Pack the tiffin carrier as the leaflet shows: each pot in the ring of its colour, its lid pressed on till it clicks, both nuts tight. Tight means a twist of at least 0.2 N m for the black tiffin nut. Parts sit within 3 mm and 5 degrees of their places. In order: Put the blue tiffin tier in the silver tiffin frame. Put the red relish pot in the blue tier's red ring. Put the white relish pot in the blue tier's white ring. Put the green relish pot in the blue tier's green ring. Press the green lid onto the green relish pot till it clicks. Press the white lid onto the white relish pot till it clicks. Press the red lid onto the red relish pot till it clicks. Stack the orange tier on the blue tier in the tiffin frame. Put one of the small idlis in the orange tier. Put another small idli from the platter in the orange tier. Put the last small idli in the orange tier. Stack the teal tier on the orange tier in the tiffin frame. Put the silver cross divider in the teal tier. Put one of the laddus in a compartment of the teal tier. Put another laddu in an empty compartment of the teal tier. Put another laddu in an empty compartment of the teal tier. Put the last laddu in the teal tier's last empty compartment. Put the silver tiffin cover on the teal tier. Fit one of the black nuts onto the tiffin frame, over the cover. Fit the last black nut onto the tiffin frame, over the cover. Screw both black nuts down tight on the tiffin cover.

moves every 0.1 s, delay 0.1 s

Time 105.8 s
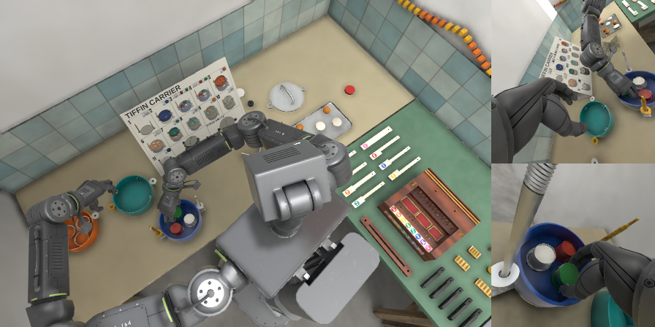C568 R436795321499600499463499407036t512514605i520562605m505562605r492536547l482535543e508736375 L398735316500600500458500409043t513488604i520433605m506433605r492466555l482467550e409691226

Rt499500500i500499500m500499500
Rt500499500i500501500m500501500
R502504500500500500500t500499500i500502500m500501500
Rt500499500i500502500m500502500
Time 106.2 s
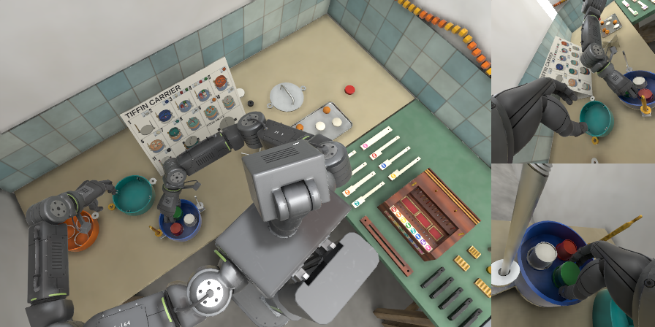C568 R436797321500600500463499407040t512511605i521564605m505563605r492536547l482535543e508737374 L397736316500600500458500409043t513488604i520433605m506433605r492466555l482467550e409691226

Rt500498500i500502500m500503500
Rt500494500i500506500m500507500r500499503l500500502
Rt500496500i499505500m500505500l500499503
Rt500499500r500498506l500498505
